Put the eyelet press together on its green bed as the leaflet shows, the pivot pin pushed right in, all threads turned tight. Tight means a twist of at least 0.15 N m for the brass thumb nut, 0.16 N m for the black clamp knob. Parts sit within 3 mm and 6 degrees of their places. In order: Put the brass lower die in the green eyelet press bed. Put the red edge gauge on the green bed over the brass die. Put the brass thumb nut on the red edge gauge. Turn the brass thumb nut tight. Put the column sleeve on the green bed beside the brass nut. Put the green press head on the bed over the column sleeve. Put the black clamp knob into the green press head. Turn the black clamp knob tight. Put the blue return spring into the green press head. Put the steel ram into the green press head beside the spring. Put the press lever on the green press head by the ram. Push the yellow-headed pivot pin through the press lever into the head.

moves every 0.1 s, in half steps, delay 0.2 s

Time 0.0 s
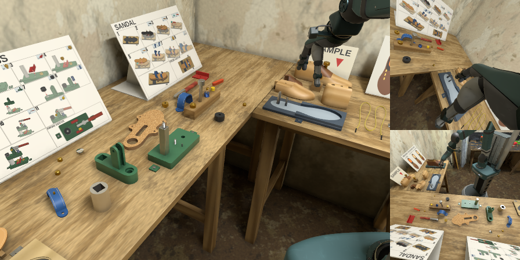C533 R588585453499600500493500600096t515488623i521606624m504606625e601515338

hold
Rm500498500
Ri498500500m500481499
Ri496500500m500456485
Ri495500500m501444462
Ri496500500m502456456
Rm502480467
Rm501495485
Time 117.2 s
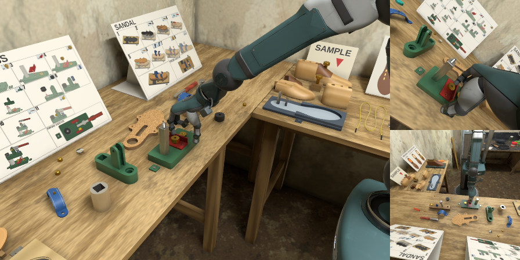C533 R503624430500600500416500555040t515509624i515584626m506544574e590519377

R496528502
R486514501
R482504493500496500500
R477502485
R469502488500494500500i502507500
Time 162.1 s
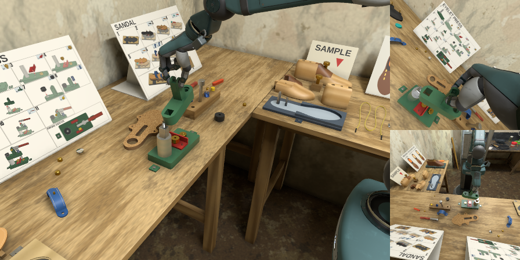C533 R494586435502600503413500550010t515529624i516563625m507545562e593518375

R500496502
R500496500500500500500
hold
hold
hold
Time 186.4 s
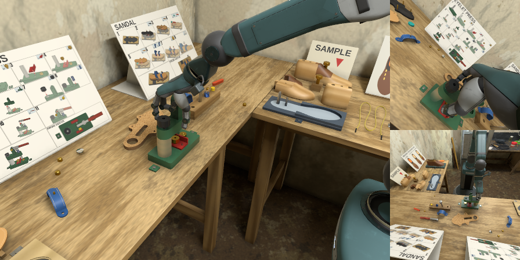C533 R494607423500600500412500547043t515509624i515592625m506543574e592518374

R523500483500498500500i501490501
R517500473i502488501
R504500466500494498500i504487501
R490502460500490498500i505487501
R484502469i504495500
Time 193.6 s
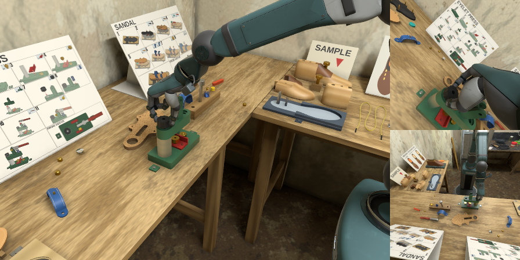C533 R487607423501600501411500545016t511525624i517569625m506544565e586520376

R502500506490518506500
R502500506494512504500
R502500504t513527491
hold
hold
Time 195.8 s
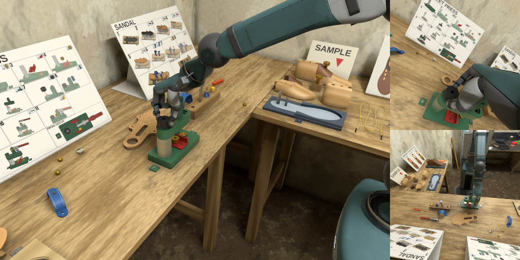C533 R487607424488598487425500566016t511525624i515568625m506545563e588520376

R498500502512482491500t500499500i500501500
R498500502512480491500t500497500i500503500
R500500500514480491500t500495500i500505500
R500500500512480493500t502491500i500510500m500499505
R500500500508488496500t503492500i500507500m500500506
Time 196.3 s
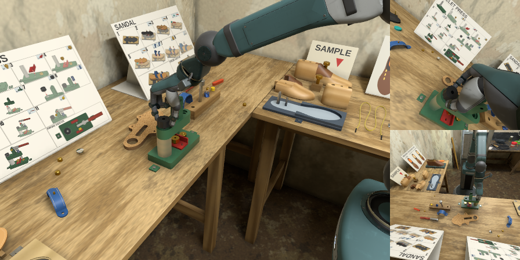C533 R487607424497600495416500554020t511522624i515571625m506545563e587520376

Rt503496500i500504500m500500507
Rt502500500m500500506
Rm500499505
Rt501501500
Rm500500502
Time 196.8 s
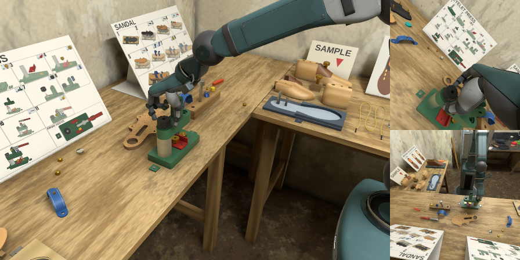C533 R487607424500600500412500547031t514515624i515578625m506544571e586520376

R498500498
R498500496
hold
R500498500500500500500
hold
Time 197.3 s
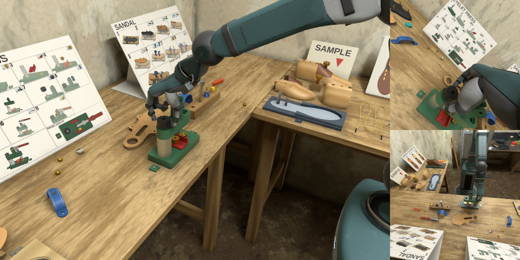C533 R487607424500600499412500547030t515516624i515578625m506544574e586520376

R500500500
R500486502
R502460504
R509438520500504500500
R518430547500510500500
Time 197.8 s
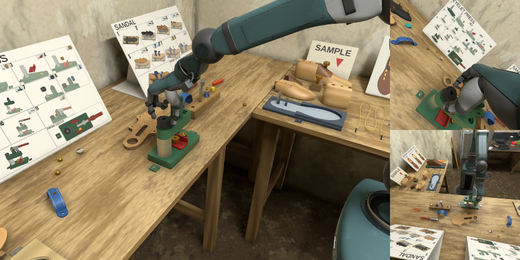C533 R487603424500600500412500547030t515516624i515578625m506544574e588520375

R528436577500516500500
R537452598500520500500
R542470610500522500500
R544484616500522498500
R546496620502522498500
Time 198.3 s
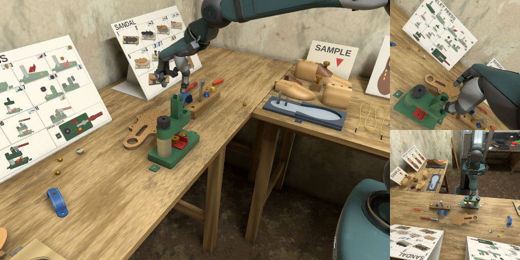C533 R495589444499600499420500560030t515516624i515578625m506544574e590519379

R546506622502522500500
R546516620502520500500
R546528620502520500500
R546538616502518500500
R544548610502518500500
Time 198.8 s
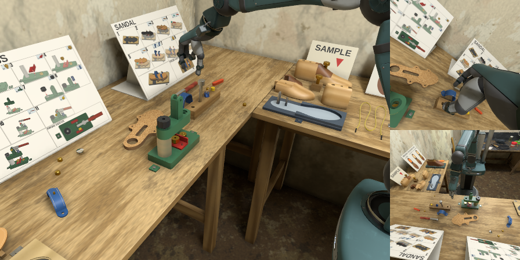C533 R507591476500600499433500575030t515516624i515578625m506544574e587525392

R541560602502516500500
R537574594502514500500
R532580578502510500500
R525580559502508500500
R516570539500506500500
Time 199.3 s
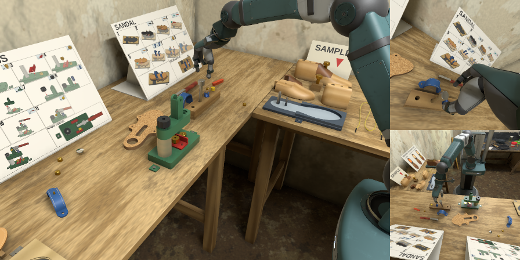C533 R517608501500600500444500583030t515516624i515578625m506544574e584535408

R511558523500504500500
R507540516
R504518506
hold
hold
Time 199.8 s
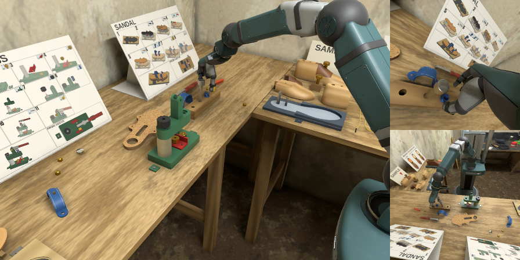C533 R519621508500600500447500585030t515516624i515578625m506544574e582541414

R500500500
hold
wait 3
R502518500t500505500i500495500
R504534500500502500500
R504536500i500495500
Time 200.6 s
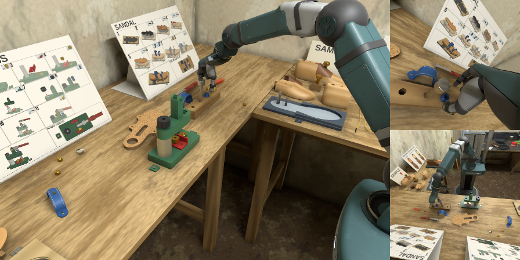C533 R520623508500600500447500585029t515516624i515577625m506544574e582541414

R502528500t500504500i500495500
R500516500t500504500i500495500
R500506500
Rt501505499i501493499
R500502498500500500500t501514497i502484496m500500497
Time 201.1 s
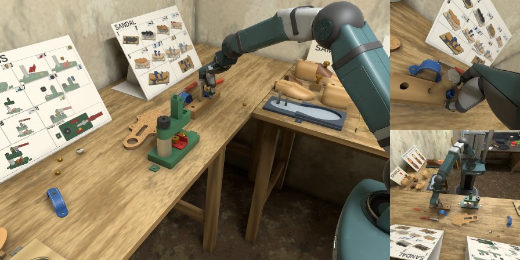C533 R520629508500600500448500585019t515523624i515571626m506544574e581543416

Rt502518495i503480494
R500502500t500501501i500498501m500500501
Rt500498501i499503501m500500502
Rt500505499i500496499m500500499
Rt501514496i502488496m500500497
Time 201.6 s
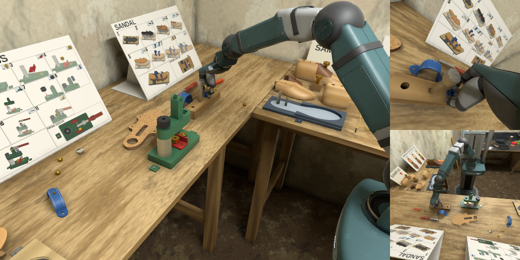C533 R520629508500600500448500585009t516529624i516563625m506543573e581543415

Rt501515495i502486495
Rt501516495i502485495m500500497
Rm500500497
Rm500500497
Rm500500497
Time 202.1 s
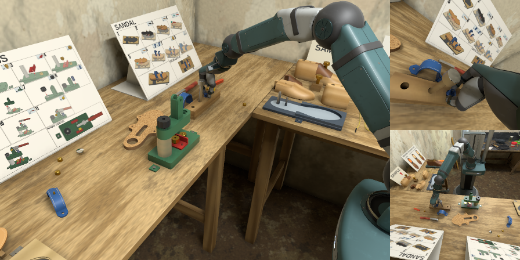C533 R520629508500600500448500585006t516531623i516561624m506544569e581543416

R500496500m500500497
R500472500
R500440500m500500497
R500408494
R495390484500498500500
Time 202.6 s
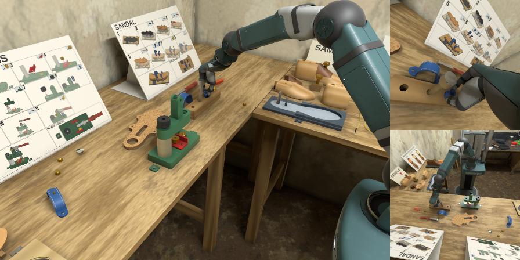C533 R520623508500600500448500585006t516531623i516561624m507544565e582541414

R490382468500496500500m500501498
R486384453500494500500
R479392433500490500500
R472408415500488500500
R467430398500484500500
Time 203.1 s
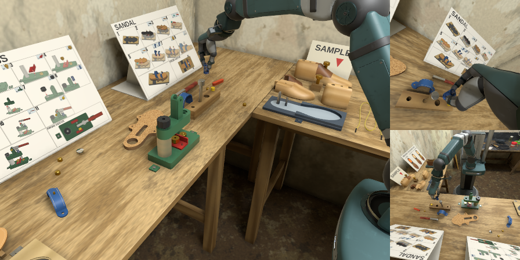C533 R517593497500600501443499582006t516531623i516561624m507545562e586531403

R462452386498482498500
R458478378498480498500
R456504376498480500500
R458530380500480500500
R462550390500480500500
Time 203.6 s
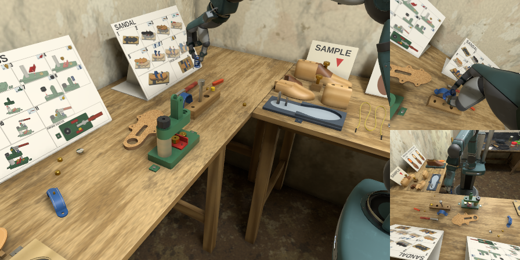C533 R507582467500600500430500572006t516531623i516561624m507545562e591521386

R467564410498484500500
R475572431498488500500
R484568455498492500500
R491554472500494500500
R493530484
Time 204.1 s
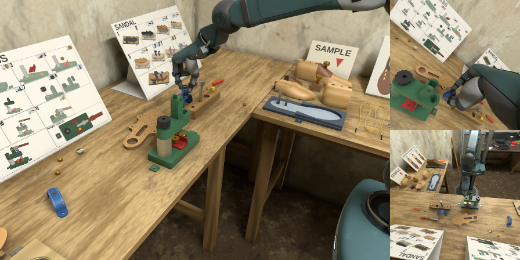C533 R500599447500600500421500562006t516531623i516561624m507545562e591519380

R498510494
hold
hold
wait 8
R502504500497516518500
R506508500496530534500
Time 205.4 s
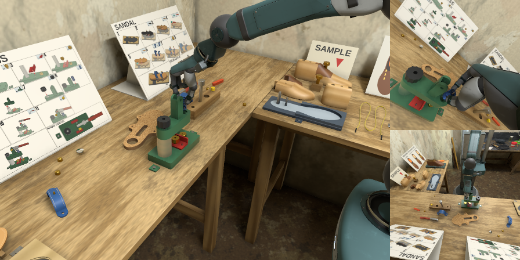C533 R499603445500600500420500561006t516531623i516561624m507545562e590520380

R512508497502522534500
R510506498509508524500
R504508498509500514500
R502508500
R502506498
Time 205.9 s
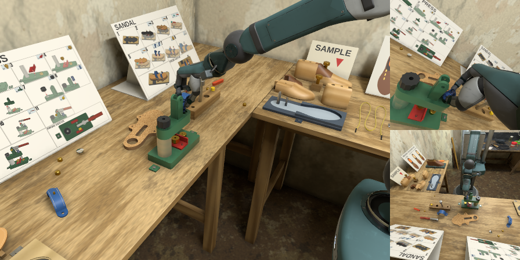C533 R500604444477597504432481571006t516531623i516561624m507545562e595518376

R506504496
R508504496
R506504496498500498500
R500504500494500490500
R492506504487500481500
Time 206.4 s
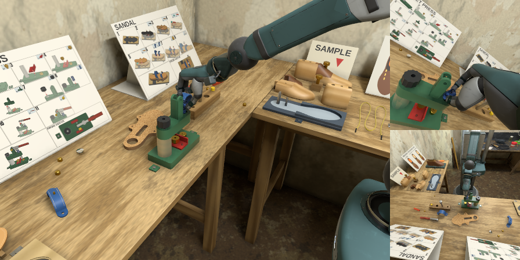C533 R501605443476597505432479571006t516531623i516561624m507545562e596517376

R488506509483500477500
R488504509485500479500
R492502506491500486500
hold
R500502500500500500500
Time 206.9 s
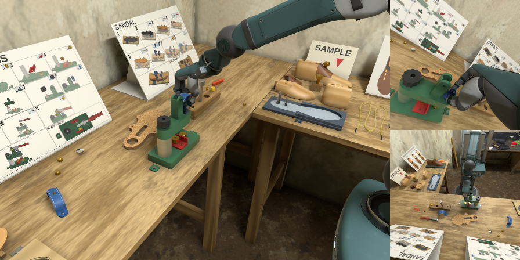C533 R500606444492599493430499572006t516531623i516561624m507545562e590520380

hold
Rt501511497i502488496
R500500500t500504499i501496499
R500498500t500499500i500501500
Rt500497500i500503500
R498498502i500503500
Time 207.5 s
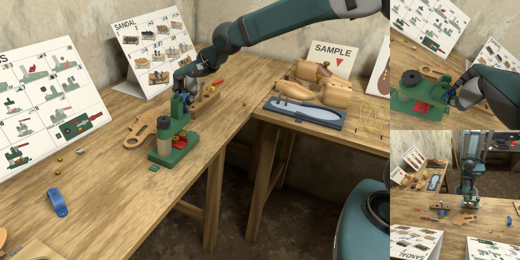C533 R500606444493599493430500572007t515530623i516561624m507545562e590520380

Rt500498500
R500500500
hold
hold
Rt500499500i500501500m500499502
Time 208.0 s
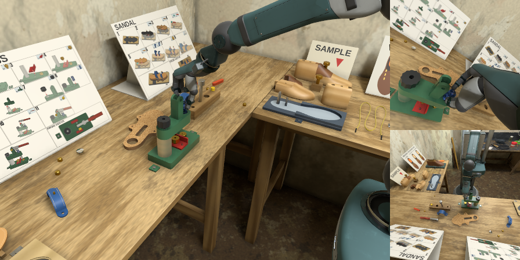C533 R499606445493599493430500572012t515528623i516565624m507545562e590520380

Rt500498501i499503501m500499506
R500496500
R500476500t500498501i500503501m500500506
R500458500i500502500m500500504
R500466500t500499500m500501504
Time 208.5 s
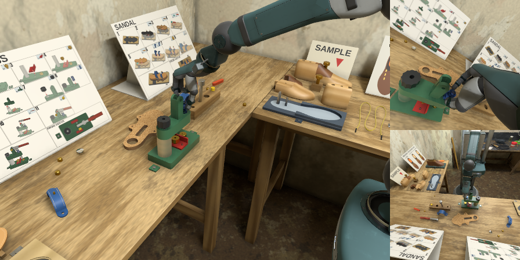C533 R499605445493599493430500572015t515526624i515567625m507544567e591520380

Rm500500502
Rm500500502
Rm499500502
hold
Rt500496501i500506501m499500505
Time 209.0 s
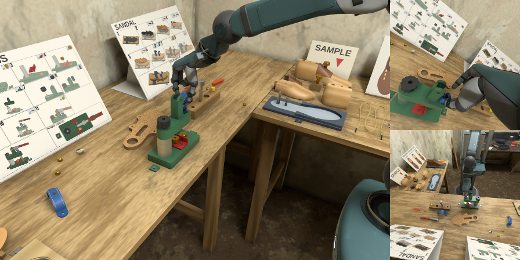C533 R499600445493599493430500572017t515525624i515569625m506544573e592519379

Rt500485502i502514502m499505523
Rt500473501i505527501m499527545
Rt500469498i505529498m499551546
Rt500476497i505519498m501553530
Ri505512497m502540509
Rm502520501
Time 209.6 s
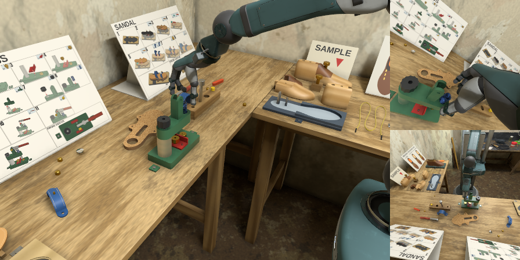C533 R499600445493599493430500572075t515497625i520598626m505576622e592519379

Ri502503499
R502498502t500506501i500497501m500496500
R507490518498506500500t500511501i500483501m500489499
R512480537498512502500t500515501i500484501
R519484563498518504500t500513500i500488500m500488500
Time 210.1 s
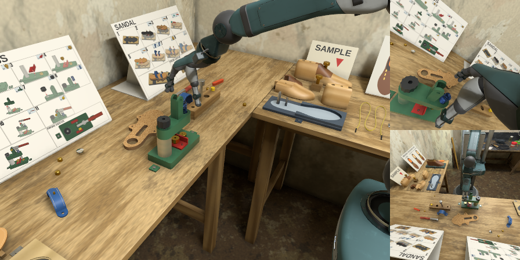C533 R500599446492599492432500573092t515493624i524601625m507600625e592519379

R526492587496524504500t500512500i500488500m500487500
R531500605496528506500t500513500i500487500m500488500
R534508612496528506500t500513500i500488500m500488500
R538514612496528506500t500503500i500501500m500499500
R538518612498526506500t501508500i500499500m500497500
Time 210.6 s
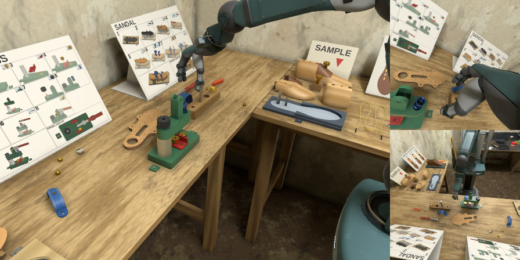C533 R506597466487599491447500585055t515511624i524580625m507583625e590522388

R533520600498522504500t500502500i500498500m500496500
R528522585500518504500t500503500m500495500
R523522567500512502500i500499500m500499500
R519518553500508502500t500509499i500496500m500497500
R512514531500506502500t500502500i500499500m500499500
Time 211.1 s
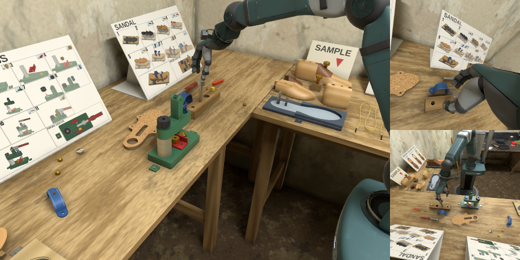C533 R513602492481598492465501594043t515518624i524576625m506577625e587529401

R507506512t500499500m500498500
R504498502502500500500
hold
hold
R500500500
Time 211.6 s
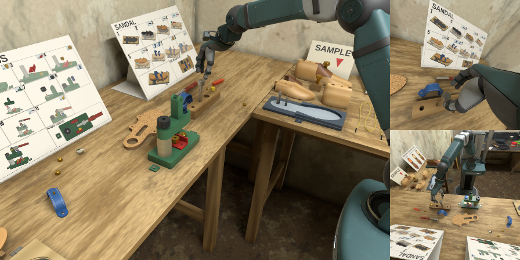C533 R516604497480598493469500595041t515519624i524575625m506575625e586531404

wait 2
R496518500t500501500i500499500
R494536498500498500500t500506499i500497499m500497499
R492540498t500504500i500496500m500496500
R494530498t500506500i500497500m500497500
R498516500t500500501
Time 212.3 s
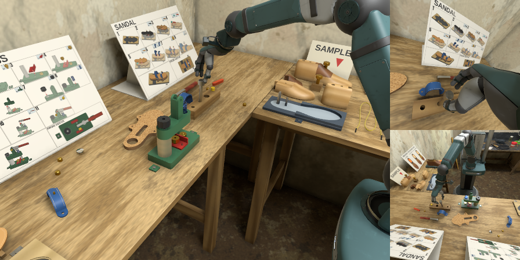C533 R515610497480598493468500595035t515522624i524573625m506573625e585532405

Rt500506499i500497500m500497500
Rt500498500i501500500m500499500
Ri500501500
Rt500503500i500496500m500496500
Rt500504500
hold
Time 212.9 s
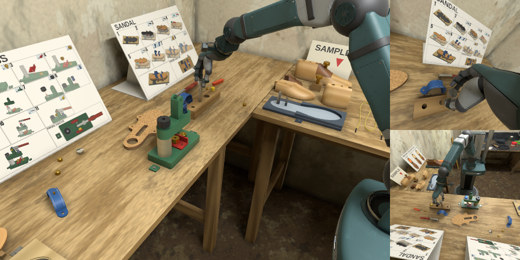C533 R514612497480598493468500595031t515524624i524571625m506570625e585533405

Rt500504500i500495500m500496500
Ri500495500m500496500
Rt500503500m500496500
Rt500499500i500495500m500501500
Ri500495500m500501500
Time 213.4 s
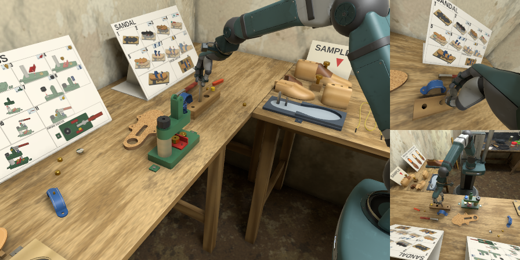C533 R514612497480598493468500595019t515529624i524563625m506564625e585533405

Rt500504499i500498499m500498499
Rt501513497i499497498m500494498
Rt501514496
Rt501510498
Rt501511497i499494498m500495498
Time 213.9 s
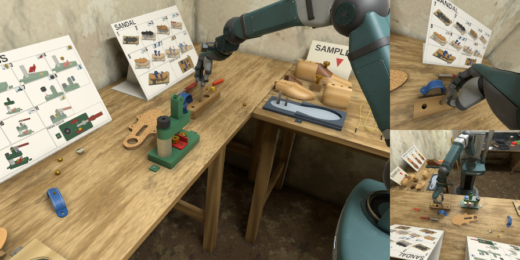C533 R514612497480598493468500595017t515531624i524561625m507563625e585533405

Rt501513497i499493498m499493498
Rt501513496
R500494500t501514496i499493498
R500472500m500492497
R498442498
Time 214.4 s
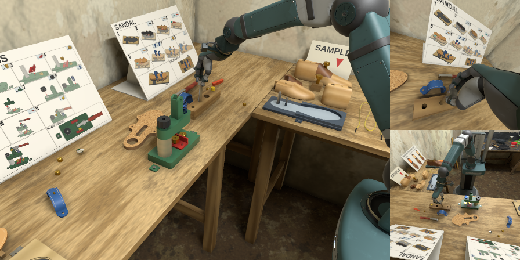C533 R514612497480598493468500595016t515531624i524561625m506563625e585533405

R497414486500498500500
R493400472500494498500t501515495i498493498
R485400447500490498500t502518494i498492497m500491496
R476410421500486498500t502519493i498491497m500490496
R471428401500482498500
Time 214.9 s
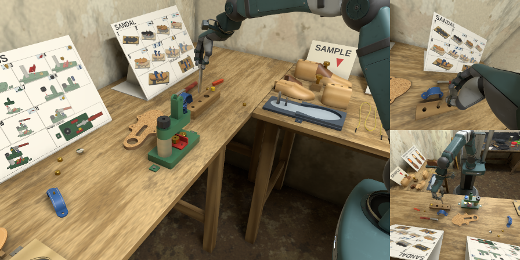C533 R513590491481598493464500593015t515531624i524561625m506563625e588527398

R466442390498480496500
R466458384498478496500m499490496
R466472384498478496500
R469486391498480498500
R471496403500482498500
